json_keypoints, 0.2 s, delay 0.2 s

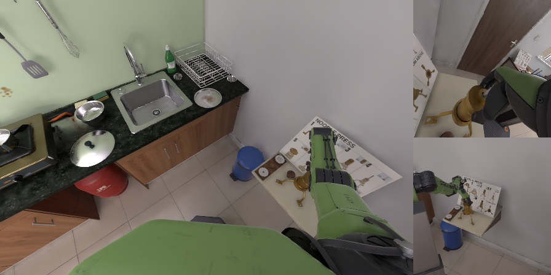R 389 -484 198, -7 -3 -100, -98 -20 7, 65, tips 14 8 125, 24 88 126, 6 88 126, -10 42 57. Base. Camera 120 4 918, 53 4 -84, 7 -100 0
{"arm": {"points": [397.4, -480.3, 318.1, 430.7, -475.5, 195.4, 347.7, -492.7, 201.6], "thumb": [14.2, 7.8, 124.8], "index": [24.0, 88.0, 125.5], "middle": [6.4, 87.7, 125.8], "ring": [-10.1, 42.1, 56.9]}, "base": [0.0, 0.0, 0.000]}

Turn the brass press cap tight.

{"arm": {"points": [388.6, -484.0, 318.8, 428.4, -464.3, 197.9, 345.2, -506.9, 199.8], "thumb": [14.2, 2.7, 124.6], "index": [24.0, 91.0, 125.5], "middle": [6.4, 90.7, 125.8], "ring": [-10.2, 42.0, 58.8]}, "base": [0.0, 0.0, 0.001]}
